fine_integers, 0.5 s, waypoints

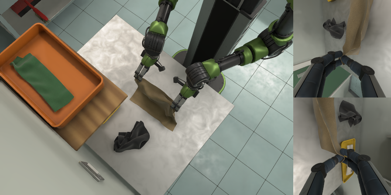R 424 -111 992, 68 0 -74, 74 5 67, 0, tips 0 -4 145, 12 3 147, -12 3 147. L 422 114 992, 68 0 -74, -74 4 -68, 0, tips 0 6 145, 12 -7 147, -12 -4 146. Base. Camera 729 210 2141, -21 -19 -96, -66 75 0
42402,-11060,99220,17360,18283,6753,0,0,-392,14471,1152,295,14686,-1151,281,14683,42208,11374,99220,-17515,18126,-6780,0,0,628,14465,1151,-724,14660,-1152,-413,14624,0,0,0

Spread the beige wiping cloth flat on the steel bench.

36681,-11133,94278,17505,18416,6606,0,0,2063,13017,1152,-1717,13545,-1152,-1761,13544,36572,11334,94305,-17594,18311,-6704,0,0,-1765,13038,1152,1371,13578,-1152,1453,13610,11,2,0
